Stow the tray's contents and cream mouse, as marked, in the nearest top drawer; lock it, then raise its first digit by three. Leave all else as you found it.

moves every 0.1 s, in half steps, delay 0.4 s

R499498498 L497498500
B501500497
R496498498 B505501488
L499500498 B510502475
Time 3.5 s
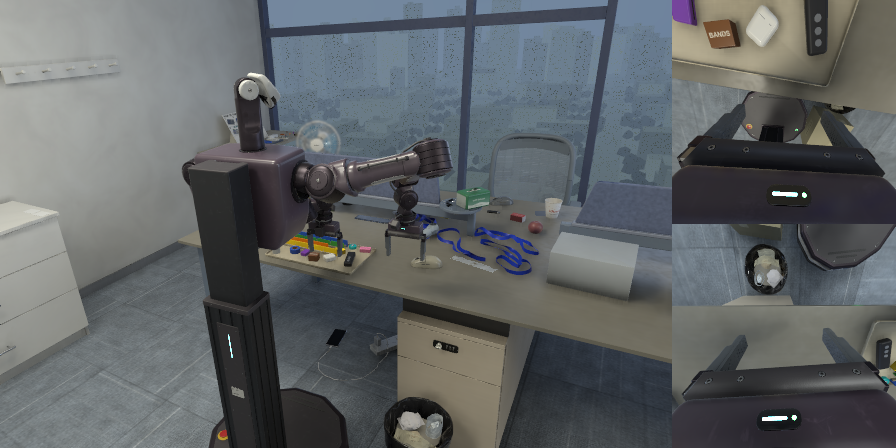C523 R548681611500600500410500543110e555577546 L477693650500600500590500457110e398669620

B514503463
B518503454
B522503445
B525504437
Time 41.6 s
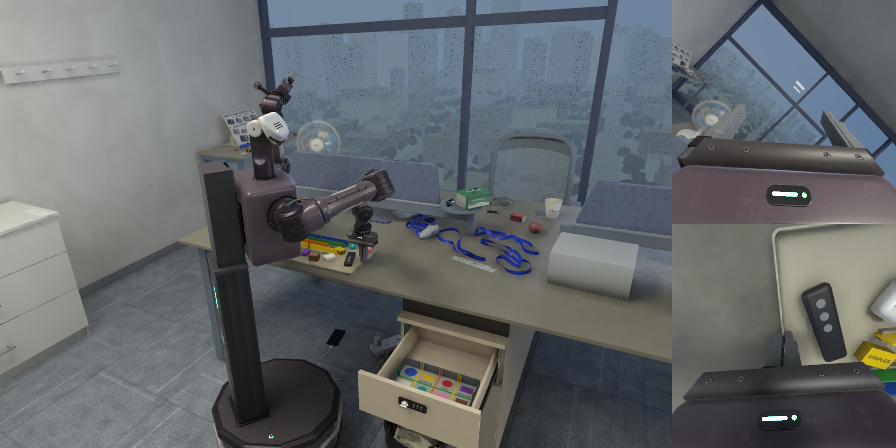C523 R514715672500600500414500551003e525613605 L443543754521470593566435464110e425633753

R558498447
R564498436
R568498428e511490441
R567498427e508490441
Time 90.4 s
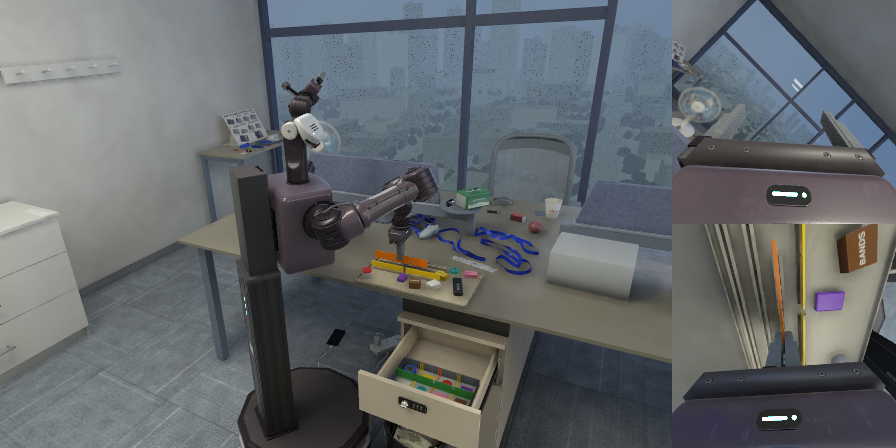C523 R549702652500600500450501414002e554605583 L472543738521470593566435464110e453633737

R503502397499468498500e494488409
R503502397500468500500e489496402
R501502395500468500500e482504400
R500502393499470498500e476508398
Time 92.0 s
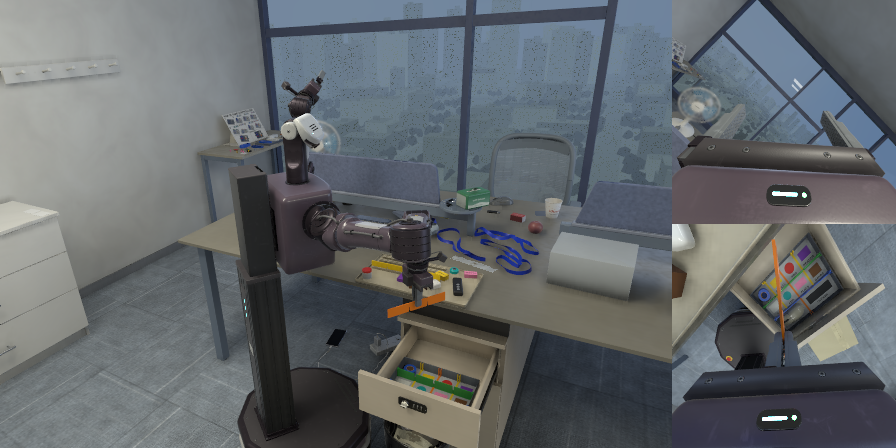C523 R553707572501600502542501409002e534618502 L472543737521470593566435464110e453633737

R506600508500474497500e530538527
R506600508500472497500e530546530
R504602507502472499500
R506600508502474499500
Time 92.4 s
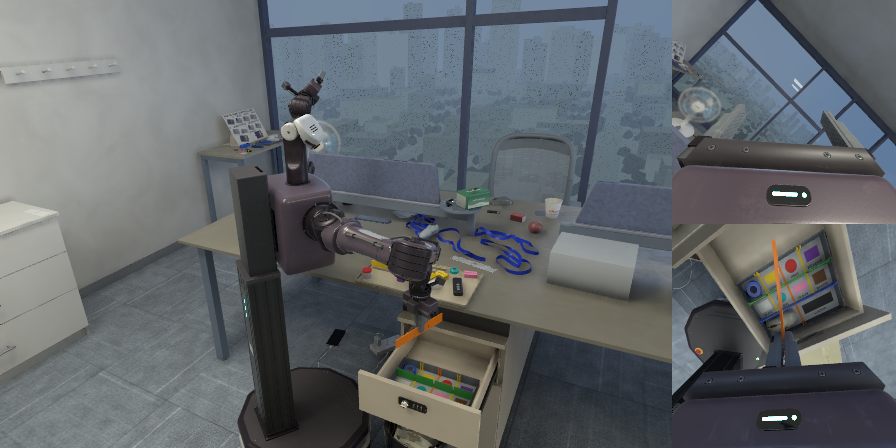C523 R554726567502600502561501421002e535628502 L473543737521470593566435464110e453633737

R509596505502474499500e525548539
R525576495502482499500 Le504502499
R537556485502492499500
R533542486
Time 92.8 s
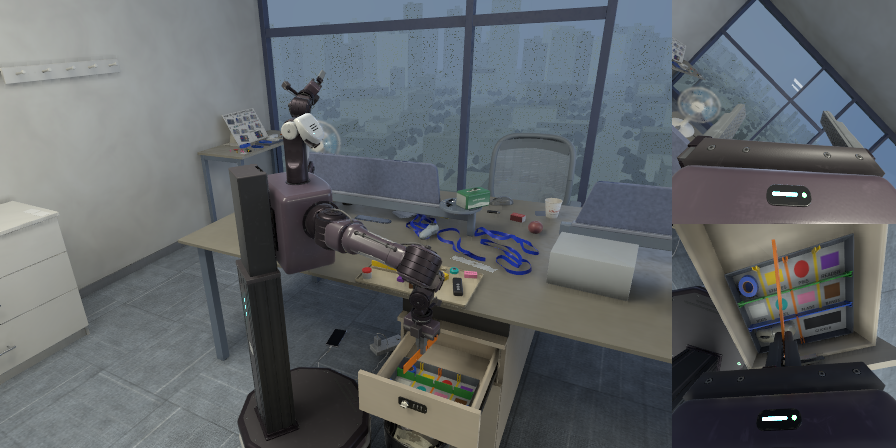C523 R556752569502600503578500438002e542636509 L473543737521470593566435464110e453633737

R516536492
R507528496
R502522499
R499512498
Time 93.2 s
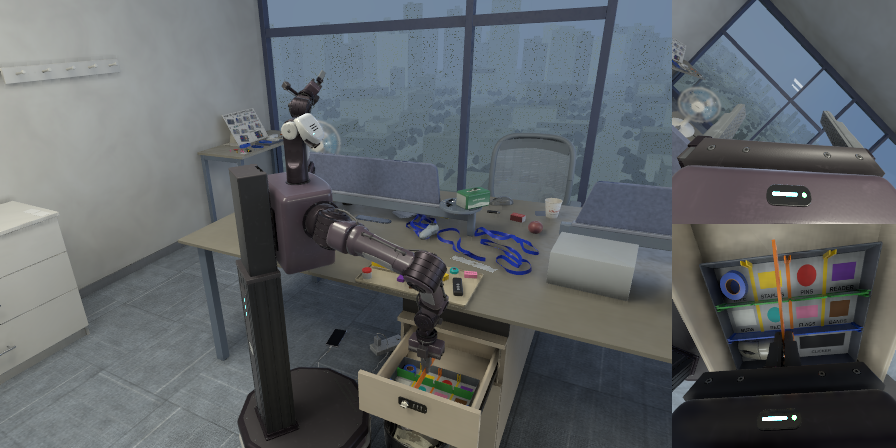C523 R561770568502600503586500449002e547645516 L473543737521470593566435464110e454633737

hold
hold
hold
hold
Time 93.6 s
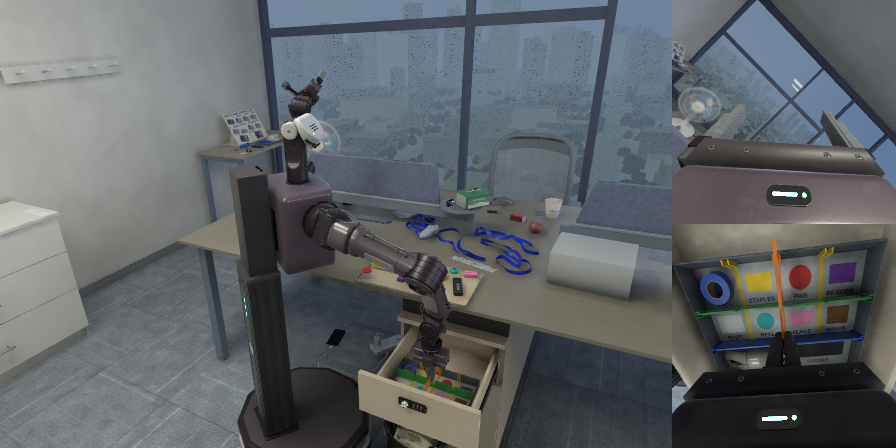C523 R564777567502600504586500449002e548648520 L472543737521470593566435464110e454633737

R500498503
hold
hold
hold
hold
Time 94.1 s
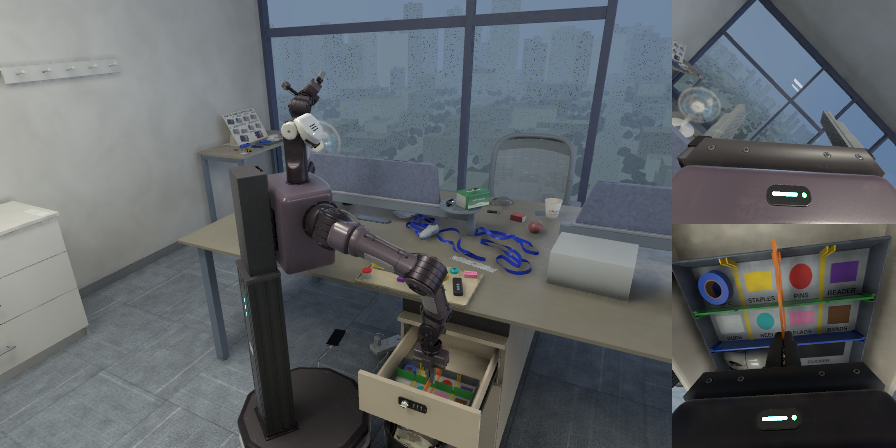C523 R564777567502600503586500449002e548649520 L473543737521470593566435464110e454633737

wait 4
R499506498500498500500
R499512498
R497514500
R497512500
R496506495
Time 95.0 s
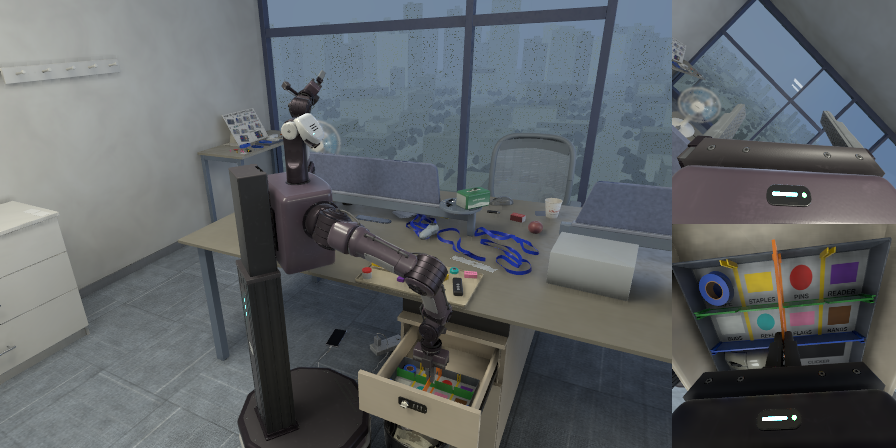C523 R564777567502600504586500449002e548649520 L473543737521470593566435464110e454633737

R495502494
R496504495498500501500
R499508498494500502500
R500514500494500502500
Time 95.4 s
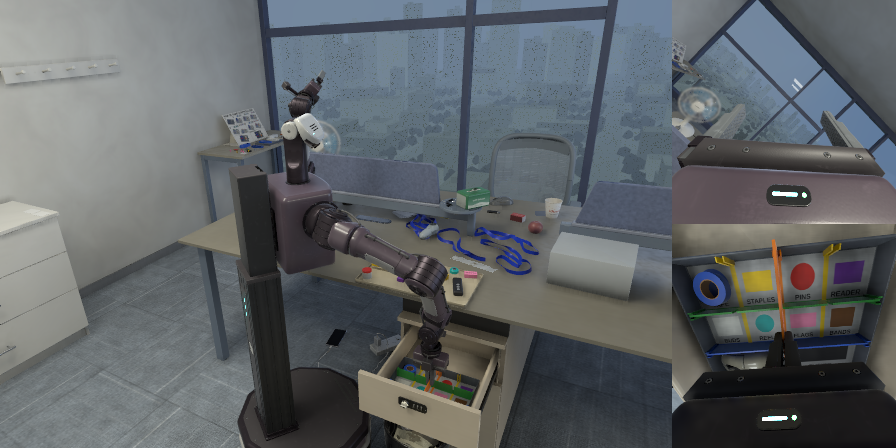C523 R564781567502600503586500450002e548651521 L473543737521470593566435464110e454633737

R500516500
R498518501
R498520501500500500500
R500518500
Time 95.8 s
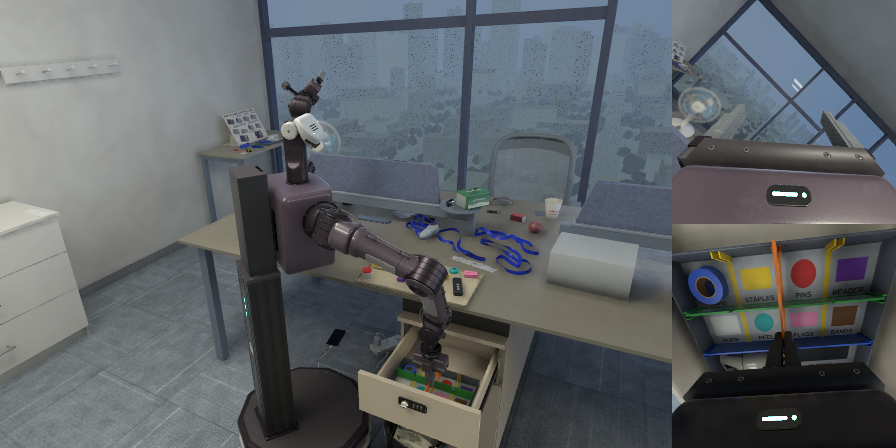C523 R563782566501600502586500449002e549651523 L472543737521470593566435464110e454633737

R500516500
R500512500
R500508500
hold
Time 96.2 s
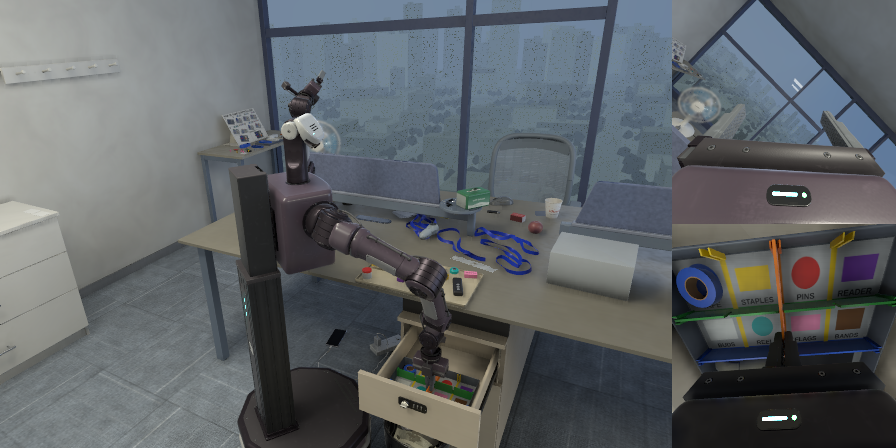C523 R563787566500600500586500449002e549654526 L472543737521470593566435464110e454633737

hold
hold
R500504500500500500510
hold
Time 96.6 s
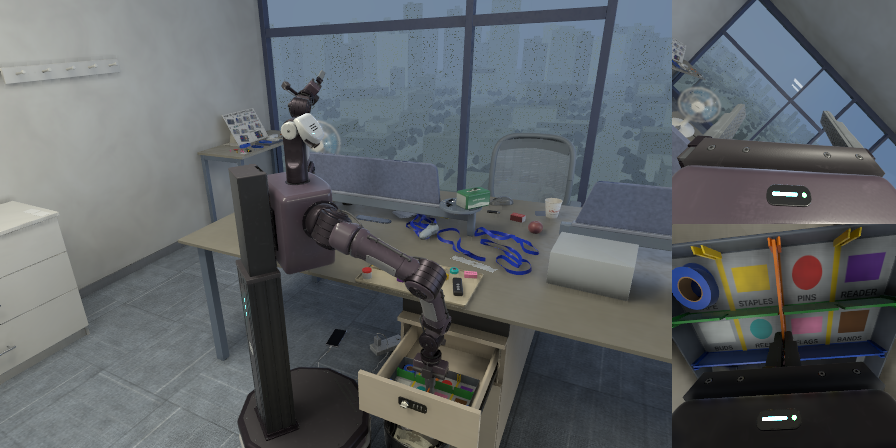C523 R564789566500600500586500449002e549656527 L472543737521470593566435464110e454633737

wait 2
R499500498
hold
R499492498
R499480498
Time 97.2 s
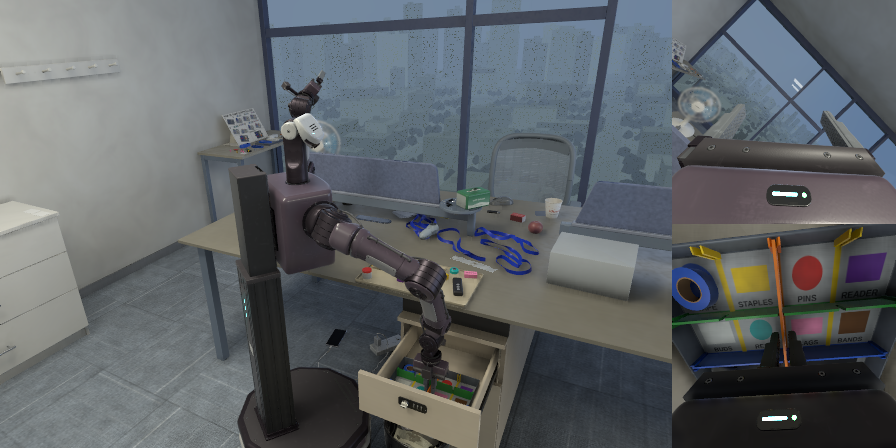C523 R564789567500600500586500449012e550657528 L473543737521470593566435464110e454633737

R499460498
R499436498
R491418489
R481408477
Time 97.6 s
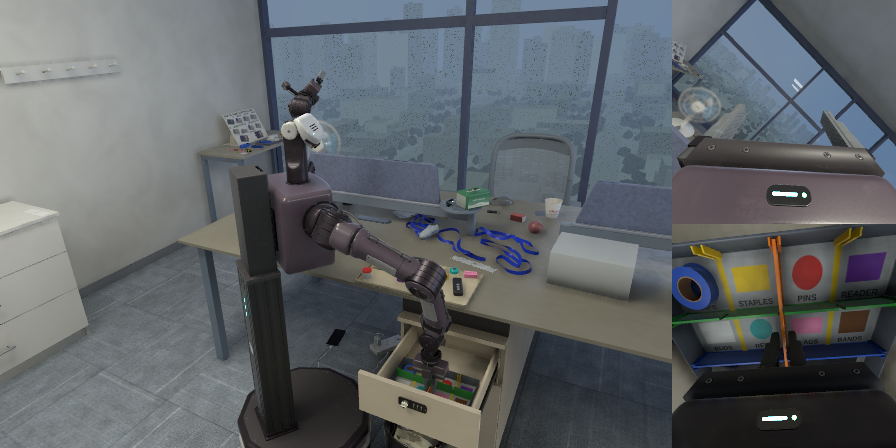C523 R563788566500600500586500450012e550656527 L472543737521470593566435464110e454633737

R477402475500504500500
R476398486500510500500e467450447
R478398502498518501500e471460459
R483398517498524501500e480470475
